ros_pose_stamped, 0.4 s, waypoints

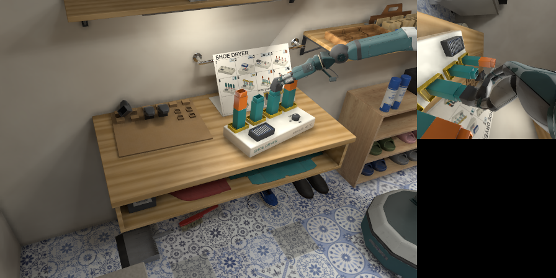R 785 -416 1053, 23 -70 -67, 97 25 7, 38, tips 15 20 124, 23 73 125, 6 74 125. Base. Camera 1575 670 1751, -29 -73 -62, -93 36 1
pose: {position: {x: 0.7851, y: -0.4158, z: 1.0533}, orientation: {x: 0.573, y: 0.714, z: -0.222, w: 0.337}}
gripper: {position: 0.0383}
thumb: {thumb_x: 0.0149, thumb_y: 0.0198, thumb_z: 0.1244}
index: {index_x: 0.0235, index_y: 0.0726, index_z: 0.1250}
middle: {middle_x: 0.0063, middle_y: 0.0737, middle_z: 0.1248}
base: {forward: 0.0000, left: 0.0000, turn_left: 0.000}

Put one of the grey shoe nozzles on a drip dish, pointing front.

pose: {position: {x: 0.7911, y: -0.4192, z: 1.0519}, orientation: {x: 0.572, y: 0.724, z: -0.225, w: 0.312}}
gripper: {position: 0.0236}
thumb: {thumb_x: 0.0159, thumb_y: 0.0428, thumb_z: 0.1185}
index: {index_x: 0.0225, index_y: 0.0606, index_z: 0.1230}
middle: {middle_x: 0.0061, middle_y: 0.0626, middle_z: 0.1218}
base: {forward: 0.0001, left: 0.0000, turn_left: 0.000}
